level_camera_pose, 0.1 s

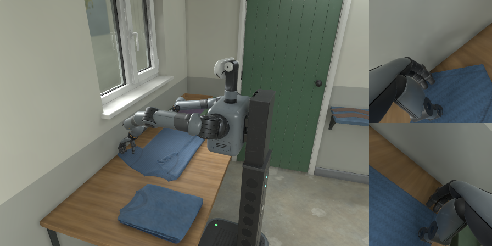R -155 865 1908, 0 100 0, -94 0 35, 45, tips 17 16 123, 26 77 125, 6 78 125, -15 78 121. L -402 867 1489, 0 100 -1, 93 -1 -36, 46, tips 17 -15 124, 26 -78 125, 6 -78 125, -15 -78 121. Base. Camera 895, -1 41 91, 100 3 0
R461716727500600500406500535045t500500500i500500500m500500500r500500500 L399717622500600499593499464046t500500500i500500500m500500500r500500500 B500500500

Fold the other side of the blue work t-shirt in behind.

R462718727500600500406500535045 L399718622500600499593500464046
